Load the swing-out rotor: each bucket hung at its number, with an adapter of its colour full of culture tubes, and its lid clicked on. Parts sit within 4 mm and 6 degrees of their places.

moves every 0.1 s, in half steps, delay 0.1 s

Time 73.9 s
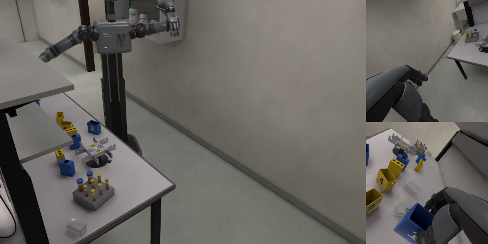C532 R250755708499600499535500406041t517518623i526576625m506576625r487542557e254705819 L486645786500600501462499593096t517513622i529394623m506393625r482393621e490652879

hold
hold
B504500506
B511500516
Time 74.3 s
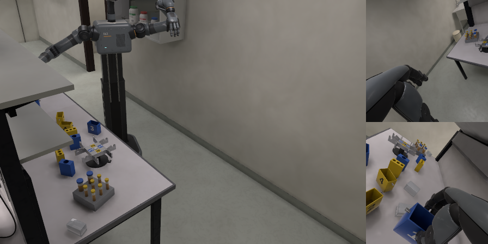C532 R251755708499600499535499406041t517518623i526576625m506576625r487542557e254705818 L486645786500600501462499592096t517513622i529394623m506393625r482393621e490652879

B519500529
R508500493 L508504493 B526501539
L512506492 B532501548
R510498493 B538502555
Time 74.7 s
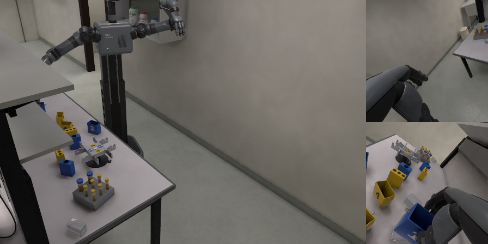C532 R275755686499600499546499411041t517518623i526576625m506576625r487542557e266705796 L499645792500600501451499587096t517513622i529394623m506393625r482393621e493652885

B543502562
L503500503 B547503569
B549503573
R504496501 B551504576
